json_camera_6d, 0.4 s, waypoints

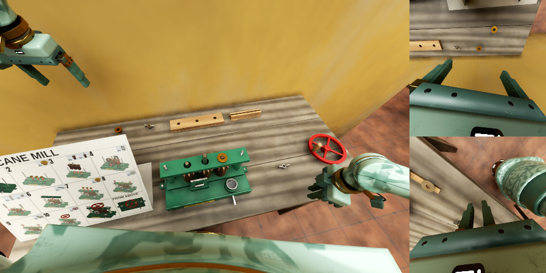R 373 193 551, -13 52 84, -42 74 -52, 19. L -398 -156 450, 0 44 90, -100 -5 3, 110. Base. Camera 621, 0 -57 -82
{"right": {"position": [0.373, 0.193, 0.551], "rotation": [0.898, 0.423, -0.124, -0.421, 0.740, -0.524], "gripper": 0.019}, "left": {"position": [-0.398, -0.156, 0.450], "rotation": [-0.057, 0.897, -0.439, -0.998, -0.050, 0.026], "gripper": 0.110}, "base": [0.000, 0.000, 0.000]}

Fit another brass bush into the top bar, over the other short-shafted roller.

{"right": {"position": [0.372, 0.193, 0.551], "rotation": [0.898, 0.423, -0.124, -0.421, 0.740, -0.524], "gripper": 0.019}, "left": {"position": [-0.436, -0.061, 0.544], "rotation": [-0.058, 0.859, -0.508, -0.998, -0.049, 0.030], "gripper": 0.052}, "base": [0.000, 0.000, 0.000]}
